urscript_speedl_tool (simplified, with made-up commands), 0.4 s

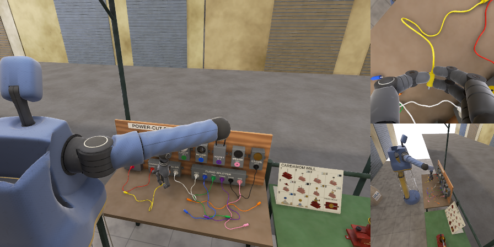R -167 1092 1200, -8 100 0, -50 -4 87, 5, tips 0 -16 158, 15 11 160, -15 11 160. Base. Camera 1197, -1 46 89, 100 1 0

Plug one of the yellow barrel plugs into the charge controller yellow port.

speedl(in_tool([-0.071, -0.044, 0.125, -0.05, 0.11, 0.39]), a=5)
rq_move(255)
set_thumb([0.000, 0.000, 0.000])
set_index([0.000, 0.000, 0.000])
set_middle([0.000, 0.000, 0.000])
set_base([0.000, 0.000, 0.000])
